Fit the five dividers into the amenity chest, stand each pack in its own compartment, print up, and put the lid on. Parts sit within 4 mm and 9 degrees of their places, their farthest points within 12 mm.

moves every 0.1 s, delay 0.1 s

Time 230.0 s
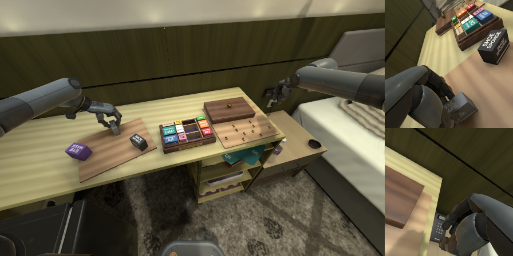C547 R609606398499600500501500600013t517532624i525562625m506562624r487540566e611539286 L404625374500600500414500448022t517473623i525435625m506436625r487460563e386555279

L501474500t500492498m500505498r500500497
L504461500
L510454501500498500500r500500497e497480495
L525460502500491500500e496479491
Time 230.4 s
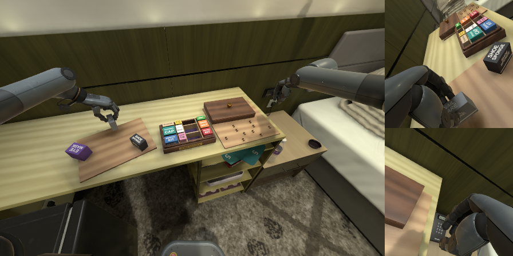C547 R609606398499600500501500600013t517532624i525562625m506562624r487540566e611539286 L406611374500600501415500447021t517474623i525436625m506436625r487460560e385549277

L541473504500484500500e497481492
L550487505500480500500r500499498
L553494505500477500500
L554499504500476500500
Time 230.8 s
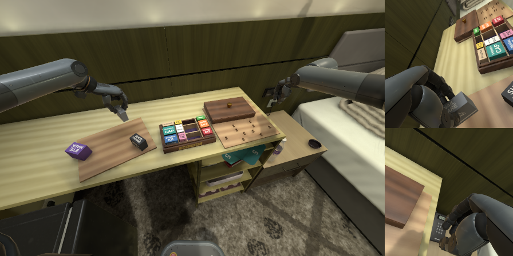C547 R609606398499600500501500600013t517532624i525562625m506562624r487540566e611539286 L425603376499600500433499426021t517474623i525436625m506436625r487459558e384542274

L555500505500477499500r500499499
L556500505500477499500
L555500505500476500500
L555500505501476500500
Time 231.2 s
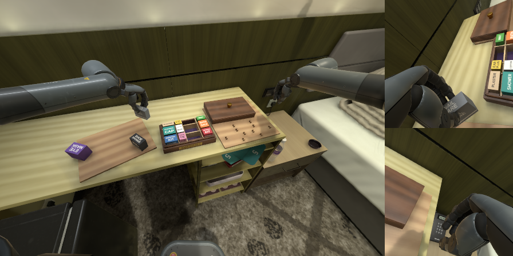C547 R609606398499600500501500600013t517532624i525562625m506562624r487540566e611539286 L449603378499600499462499407021t517474623i525436625m506436625r487458557e389543282

L554499505501476500500e524509531
L554499505500476500500e532507535
L554500506500476500500e538507536
L554500505501477500500e544508535
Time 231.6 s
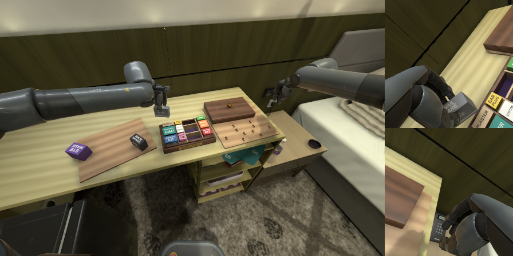C547 R609606398499600500501500600013t517532624i525562625m506562624r487540566e611539286 L472603380500600499497499400021t517474623i525436625m506436625r487458557e402547296

L554501505501477500500e548506532
L551507504500481500500
L546512503500486500500
L529518502501492500500
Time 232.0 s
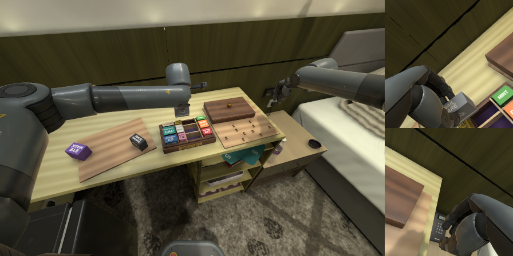C547 R609606398499600500501500600013t517532624i525562625m506562624r487540566e610539286 L496607382500600499526499403021t517474623i525436625m506436625r487458557e423550308

R498499500 L512520501
L501514500
L499504500500500499500
hold
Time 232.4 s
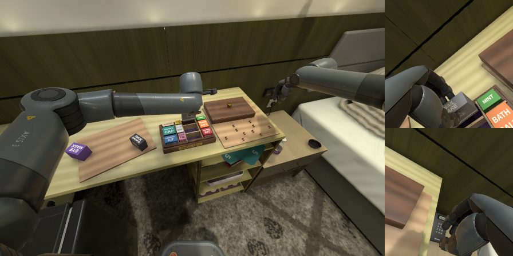C547 R609606398499600500501500600013t517532624i525562625m506562624r487540566e611539286 L498611382500600500527499404021t517474623i525436625m506436625r487458557e427554309

hold
R502500499
hold
R500500500 L500504499501501500500
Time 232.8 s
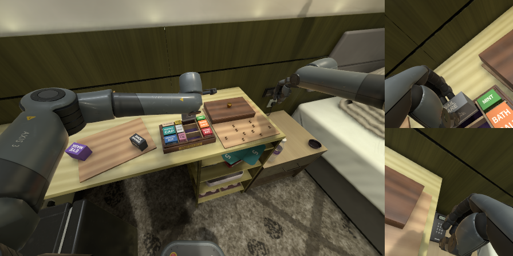C547 R609606398499600500501500600013t517532624i525562625m506562624r487540566e611539286 L497611382500600500527499404021t517474623i525436625m506436625r487458557e426554309

L501511498502503500500
L501515498
L500512499501501501500
L500510500e500501499
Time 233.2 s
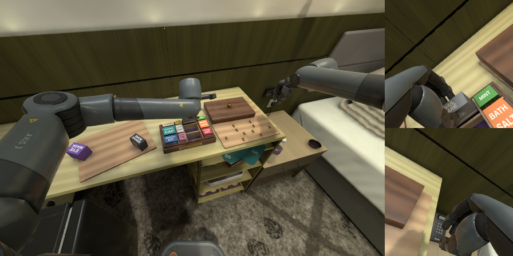C547 R609606398499600500501500600013t517532624i525562625m506562624r487540566e611539286 L498616382500600502525502403021t517474623i525436625m506436625r487458557e426556309

L500511500
L500513500
L500516499
L500515499
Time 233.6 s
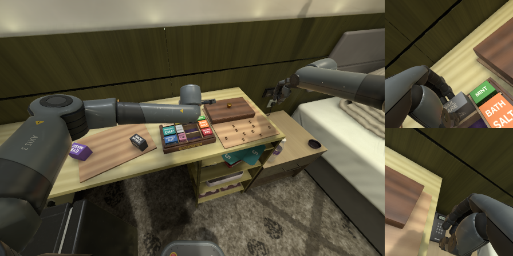C547 R609606398499600500501500600013t517532624i525562625m506562624r487540566e611539286 L498622382499600502525502403021t517474623i525436625m506436625r487458557e427559309

L500512500
L500508500
hold
hold
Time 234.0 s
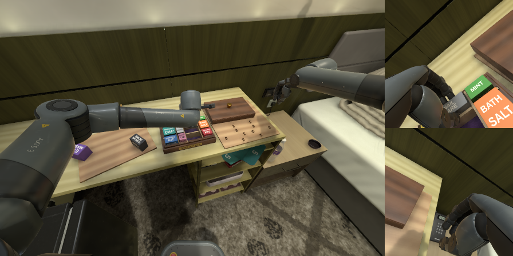C547 R609606398499600500501500600013t517532624i525562625m506562624r487540566e611539286 L498626382500600502525502403022t517474624i525435625m506436625r486457557e427561309

Lt501494499i500503499m500504499r500499500
L500499500t500498500i500501500m500501500r500499500
Lt500501500i500499500m500499500r500501500
Lt500501500i500499500m500499500r500501500
Lt500502500i500498500m500498500
L500497500t500502500i500497500m500497500
L499486500t500505500i501493500m500493500r500500502
L497475499500501500500t500510500i501489500m500488500r500501505e494485500
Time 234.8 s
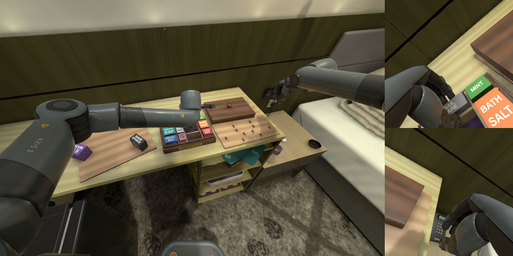C547 R609606398499600500501500600013t517532624i525562625m506562624r487540566e610539286 L498624382499600502524502403030t517478624i526431625m506432625r487458557e427560309

L487471493500506500500t500514500i501485500m500484500r500501505
L475474485499511500500t500517500i502483500m500483500r500501506
R498499500 L464483481499514499500t500514500i501486500m500486500r500501505
L460492480499516499500t500508500i501491500
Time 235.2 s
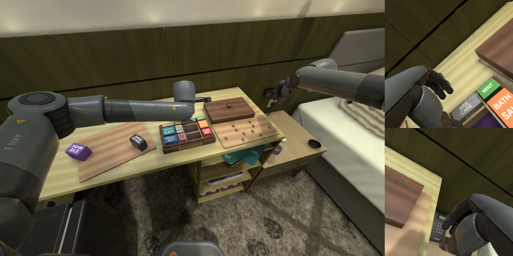C547 R609607398499600500501500600013t517532624i525562625m506562624r487540566e610539286 L490614378500600502514502401064t517494624i527414625m506414625r487460564e413553304

L460498479499517500500r500500502
L462500479499518500500i500499500e458486467
R502500499 L464500479499518500500
L463500479499517500500
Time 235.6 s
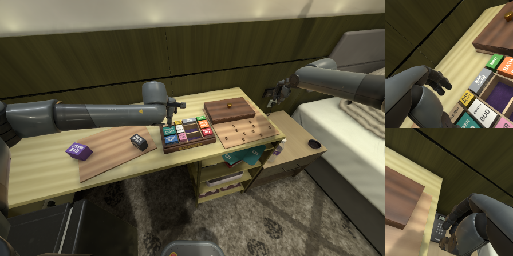C547 R609607398499600500501500600013t517532624i525562625m506562624r487540566e610539286 L472613368500600501484501401075t516499624i528408625m506408625r487460566e395548290

L462500479499517500500
L461500479499517500500
L461500479499517500500
L462502480499517500500
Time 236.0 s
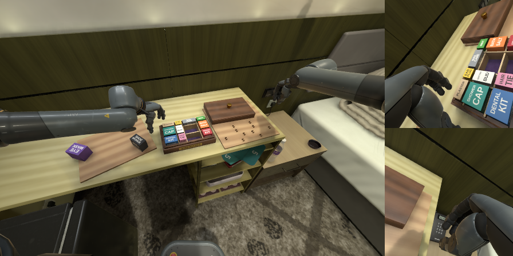C547 R609607398499600500501500600013t517532624i525562625m506562624r487540566e611539286 L457613360500600501462501407075t516499624i528408625m506408625r487460566e384542273

L463506480500516500500
L466511481500514500500
L476517487499509500500
L487519494499505500500
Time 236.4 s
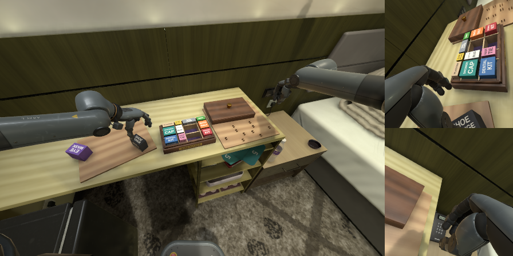C547 R609607398499600500501500600013t517532624i525562625m506562624r487540566e611539286 L442618351501600501442501418075t516499624i528408625m506408625r487460566e380539262

L495513498
hold
hold
hold
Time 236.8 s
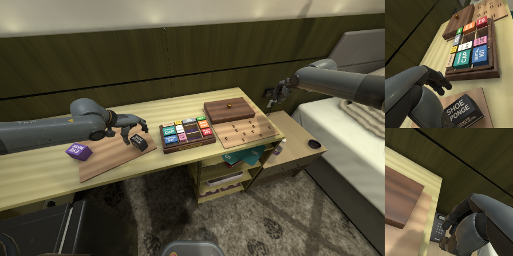C547 R609607398499600500501500600013t517532624i525562625m506562624r487540566e611539286 L440621350501600500441500419075t516499624i528408625m506408625r487460566e379539262

hold
hold
L500504500500500501500t500495500i500505500m500505500
R499500500 L500508499500499501500t500490500i499510500m500511500
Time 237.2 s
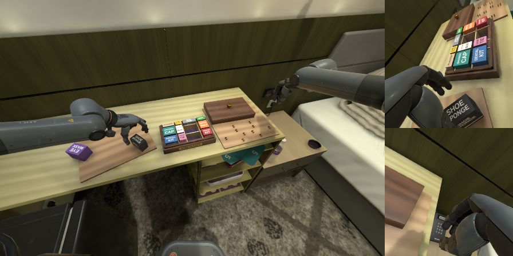C547 R609607398499600500501500600013t517532624i525562625m506562624r487540566e611539286 L440621350500600500441500419072t517498624i528409625m506409625r487460566e379540262

R500500500 L500510499t500489500i499511500m500512500
L499510499t500490500i499511500m500512500
R500500500 L499509499t500490500i499511500m500513500
L500507500t500491500i499512500m500512500
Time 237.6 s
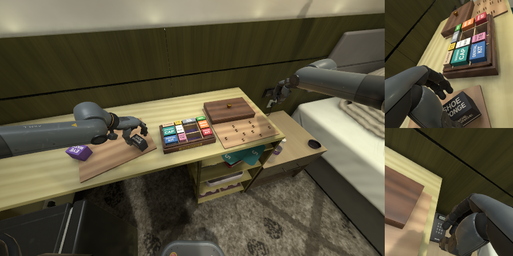C547 R609607398499600500501500600013t517532624i525562625m506562624r487540566e610539286 L440625350500600500442500419047t517486624i526422625m506423625r487460566e379541263

L501504501t500491500i499506500m500506500
Lt500498500i500503500
Lt501498499i500501499m500502499
R500500500 Lt501494498i500503499m500504498r500500497
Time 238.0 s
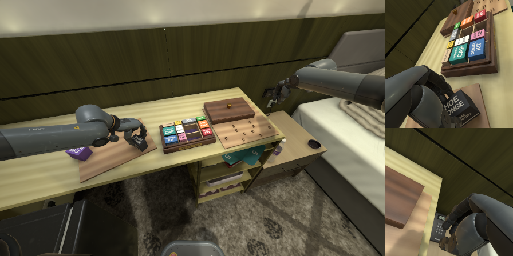C547 R609607398499600500501500600013t517532624i525562625m506562624r487540566e610539286 L440627350500600500442500419035t517482624i526430625m506431625r487460566e379542263

L500499500
L500488499t501492499i500504500m500505499r500500497
L500475500r500500497
L502462501t500492499i500504499r500500497
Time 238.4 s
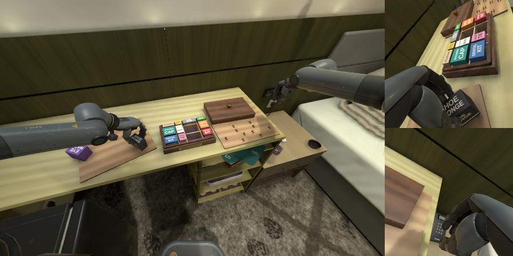C547 R609607398499600500501500600013t517532624i525562625m506562624r487540566e611539286 L440622350500600500442500419034t517481623i526430625m506431625r487460563e379540262

L507456501500498500500r500500497
L520461503500493500500
L532472504500487500500r500499497
L539484506500484500500e509502524
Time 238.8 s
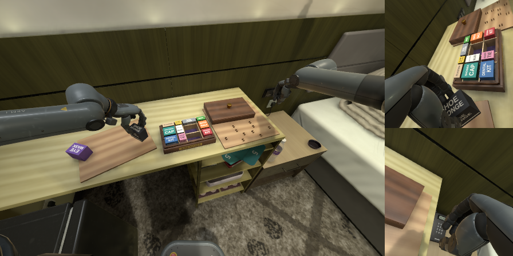C547 R609607398499600500501500600013t517532624i525562625m506562624r487540566e611539286 L448606351500600500450500413034t517481623i526431624m506431625r487459559e380537262

L541493506500483500500
L542497506500482500500r500499499
L542499506500482500500
L542499506500482500500
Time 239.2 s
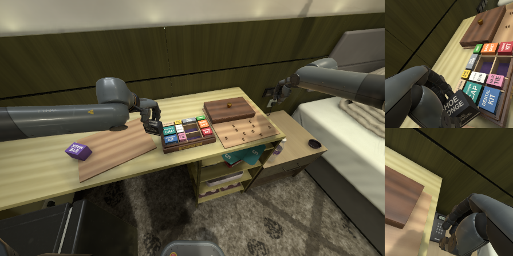C547 R609606398499600500501500600013t517532624i525562625m506562624r487540566e611539286 L466603354499600500475500403034t517481623i526431624m506431625r487458557e386539277

L542500505500482500500
L542500505501482500500e534506540
L542500506501482500500
L542500506500482500500
